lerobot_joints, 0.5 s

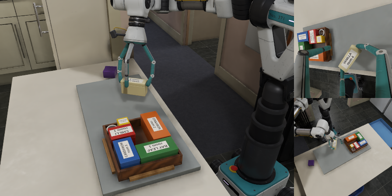R joints 76 67 -60 108 -91 81 -6, 550 -232 131, 27 27 -92, -66 -64 -39, 103, tips 0 -54 199, 53 27 200, -54 27 200. Torso joints 292. Base. Camera 920 570 645, -40 -73 -55, -88 48 -1
{"j1.pos": 75.6, "j2.pos": 66.8, "j3.pos": -60.0, "j4.pos": 107.5, "j5.pos": -91.4, "j6.pos": 81.4, "j7.pos": -6.0, "grip.pos": 59, "thumb_x.pos": 0.0, "thumb_y.pos": -53.5, "thumb_z.pos": 199.4, "index_x.pos": 52.8, "index_y.pos": 27.1, "index_z.pos": 199.5, "middle_x.pos": -53.7, "middle_y.pos": 27.5, "middle_z.pos": 199.7, "t1.pos": 291.7, "forward.pos": 0.0, "left.pos": 0.0, "turn_left.pos": 0.0}

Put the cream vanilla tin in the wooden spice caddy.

{"j1.pos": 82.3, "j2.pos": 54.8, "j3.pos": -63.5, "j4.pos": 109.5, "j5.pos": -104.1, "j6.pos": 88.3, "j7.pos": 31.3, "grip.pos": 50, "thumb_x.pos": 0.0, "thumb_y.pos": -53.3, "thumb_z.pos": 199.4, "index_x.pos": 43.6, "index_y.pos": 24.9, "index_z.pos": 199.5, "middle_x.pos": -44.1, "middle_y.pos": 25.8, "middle_z.pos": 199.7, "t1.pos": 292.1, "forward.pos": 0.1, "left.pos": -0.2, "turn_left.pos": 0.0}
